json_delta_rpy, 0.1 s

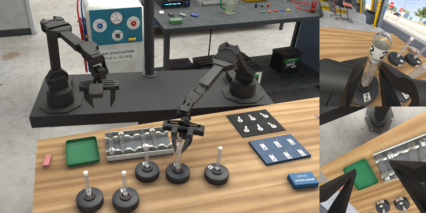R 384 -241 1013, -1 1 -100, 5 100 1, 66. L 636 31 974, 87 -31 -38, -33 -94 0, 22. Camera 1476 -137 1713, -83 10 -55, 11 99 1

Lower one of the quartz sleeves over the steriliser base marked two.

{"left": {"position": {"x": 0.1, "y": 0.1, "z": -1.2}, "rotation": {"roll": -0.1, "pitch": 0.1, "yaw": 0.1}, "grip": 0.25}}
